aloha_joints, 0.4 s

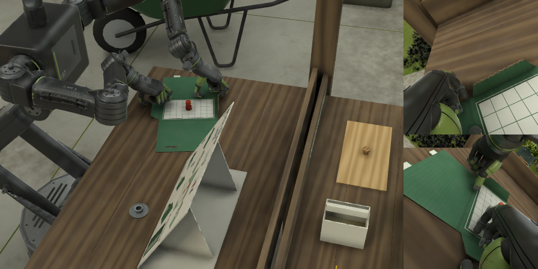R joints 87 7 -102 122 -143 91 -76, 364 79 -1, 12 3 -99, 96 26 12, 27, tips 16 18 106, 16 76 107, 6 44 74, -10 40 66, -21 39 60. L joints 101 39 -116 106 55 -63 102, 539 160 -2, 1 -15 -99, -94 -33 4, 29, tips 16 -16 107, 16 -76 107, 6 -44 74, -10 -40 66, -21 -39 59. Torso joints 313. Base. Camera 1008 -1416 1248, -23 72 -65, 96 28 -4
[1.769, 0.683, -2.026, 1.841, 0.968, -1.096, 1.780, 0.30, 0.016, -0.016, 0.107, 0.016, -0.076, 0.107, 0.006, -0.044, 0.074, -0.010, -0.040, 0.066, -0.021, -0.039, 0.059, 1.510, 0.117, -1.782, 2.130, -2.489, 1.596, -1.325, 0.28, 0.016, 0.018, 0.106, 0.016, 0.076, 0.107, 0.006, 0.044, 0.074, -0.010, 0.040, 0.066, -0.021, 0.039, 0.060, 0.313, 0.000, 0.000, 0.000]

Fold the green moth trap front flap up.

[1.752, 0.674, -2.031, 1.853, 0.931, -1.109, 1.820, 0.31, 0.018, -0.012, 0.103, 0.016, -0.077, 0.107, 0.006, -0.044, 0.074, -0.010, -0.040, 0.066, -0.022, -0.039, 0.059, 1.517, 0.131, -1.785, 2.101, -2.497, 1.559, -1.350, 0.30, 0.017, 0.016, 0.107, 0.016, 0.076, 0.107, 0.006, 0.044, 0.074, -0.010, 0.040, 0.066, -0.021, 0.039, 0.060, 0.313, 0.000, 0.000, 0.000]
